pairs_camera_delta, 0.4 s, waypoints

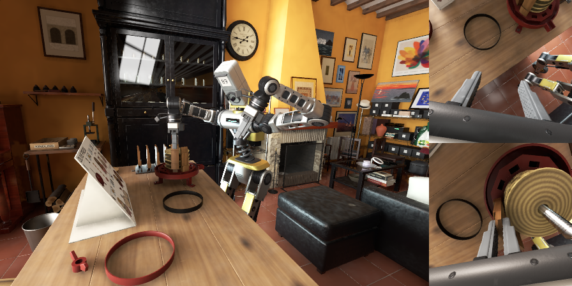R -195 15 983, -2 98 20, -6 -20 98, 10. L 105 -37 798, -44 82 37, 41 -18 89, 62. Base. Camera 425, 2 -98 -20

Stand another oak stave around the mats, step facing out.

R: position x=+0 y=+10 z=+2 rotation rx=+0.1 ry=-0.4 rz=+0.0 grip=-10 | L: position x=+1 y=+0 z=+1 | base forward=+0 left=+0 turn_left=+0.0
